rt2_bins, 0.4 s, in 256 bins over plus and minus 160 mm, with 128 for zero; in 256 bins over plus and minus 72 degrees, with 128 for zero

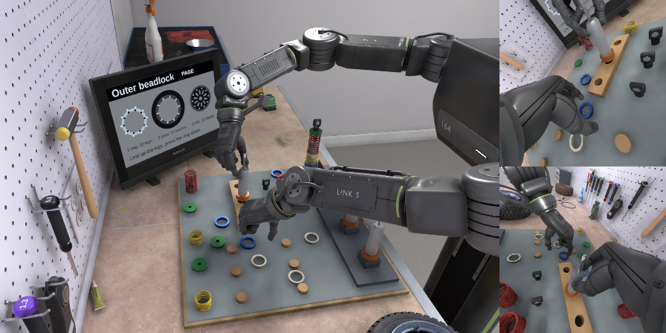R 600 -94 114, -33 27 -91, 63 77 0, 9, tips 13 23 104, 13 53 105, 6 37 54, -8 36 48, -18 34 44. L 585 34 45, -3 -6 -100, -84 55 -1, 33, tips 13 -8 105, 13 -70 105, 6 -37 62, -9 -34 56, -18 -32 50. Base. Camera 717 581 601, -16 -81 -57, -98 18 3

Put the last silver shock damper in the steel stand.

0 92 134 156 128 128 128 255 128 128 128 128 128 128 128 128 128 128 129 127 128 128 128 136 129 120 128 128 124 151 128 128 128 128 128 128 128 128 128 128 128 128 128 128 128 128 128 128
